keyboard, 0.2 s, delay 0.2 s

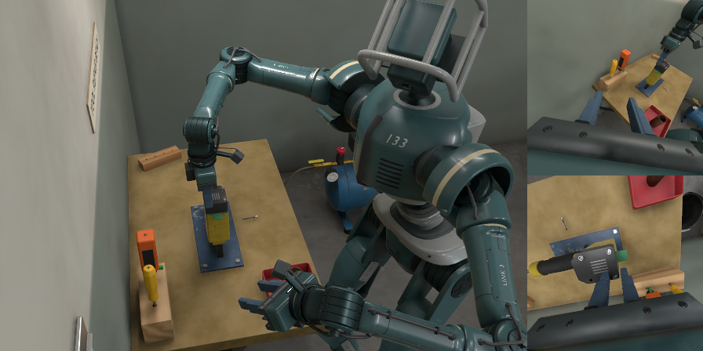R -151 914 1099, 2 100 1, 20 0 -98, 20. L -25 814 701, -67 49 57, 64 -1 76, 44. Base. Camera 1147, -1 61 79, 100 1 0

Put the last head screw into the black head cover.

R> d1 r11 w1
